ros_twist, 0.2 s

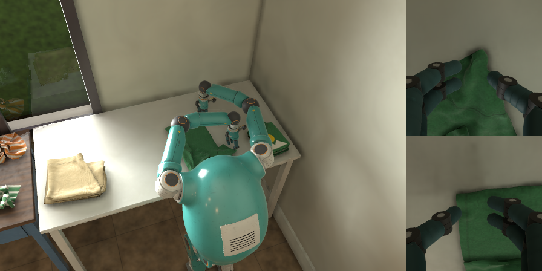R 640 -152 58, 0 6 -100, -100 -2 0, 30, tips 0 -24 145, 12 23 147, -12 23 147. L 359 -235 62, 0 -8 -100, -100 -4 0, 30, tips 0 24 145, 12 -23 147, -12 -23 147. Base. Camera -726 443 1608, 59 -27 -76, -37 -93 4

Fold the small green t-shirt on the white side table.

right_twist: {linear: {x: -0.003, y: 0.001, z: -0.006}, angular: {x: 0.00, y: 0.00, z: 0.00}}
right_gripper: {position: 0.030}
right_thumb: {thumb_x: 0.000, thumb_y: 0.000, thumb_z: 0.000}
right_index: {index_x: 0.000, index_y: 0.000, index_z: 0.000}
right_middle: {middle_x: 0.000, middle_y: 0.000, middle_z: 0.000}
left_twist: {linear: {x: 0.001, y: 0.000, z: -0.006}, angular: {x: 0.00, y: 0.00, z: 0.00}}
left_gripper: {position: 0.030}
left_thumb: {thumb_x: 0.000, thumb_y: 0.000, thumb_z: 0.000}
left_index: {index_x: 0.000, index_y: 0.000, index_z: 0.000}
left_middle: {middle_x: 0.000, middle_y: 0.000, middle_z: 0.000}
cmd_vel: {linear: {x: 0.000, y: 0.000}, angular: {z: 0.00}}
